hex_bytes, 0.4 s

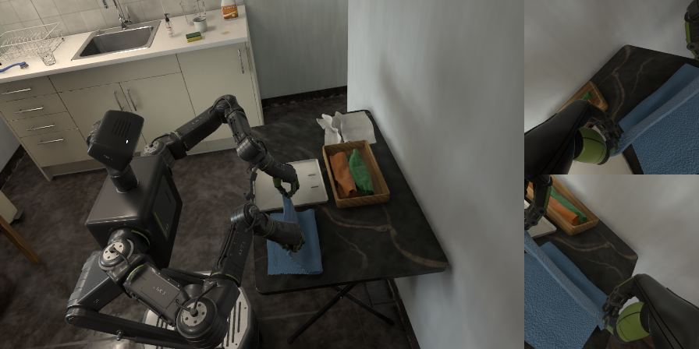R -49 919 685, 0 100 0, 99 0 17, 2, tips 16 39 123, 23 56 125, 6 56 125, -10 43 56, -22 42 51. L -46 910 905, 0 100 0, -99 0 11, 0, tips 16 -45 122, 24 -52 124, 7 -54 125, -10 -43 56, -22 -42 51. Base. Camera 1029, -10 66 74, 99 15 0

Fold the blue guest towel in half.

85068E9648067F9801FFF800800800800800800800800800800800800800800800819966994800800800FFF800800800800800800800800800800800800800800800800800800
